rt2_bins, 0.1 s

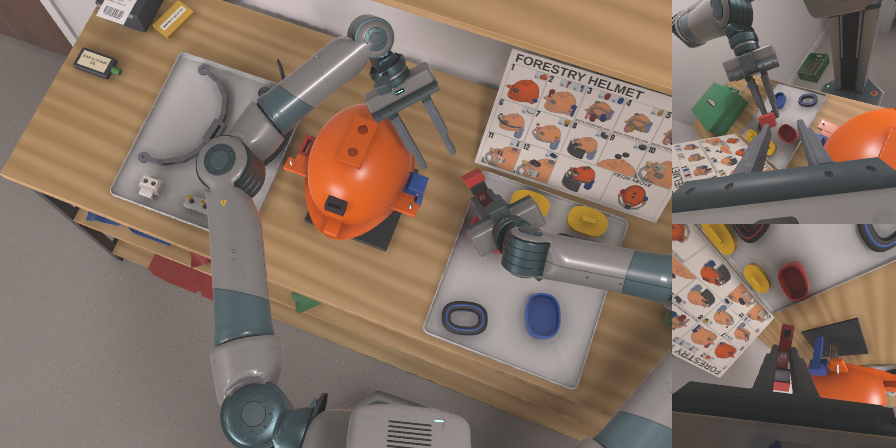R 606 -6 236, 56 33 -76, -67 71 -19, 21. L 638 106 312, -42 -63 -65, -59 74 -33, 49. Base. Camera 47 28 1657, 28 15 -95, 32 -95 -6

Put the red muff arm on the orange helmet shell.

0 128 130 129 128 127 130 226 129 127 129 128 128 128 157 128 128 128
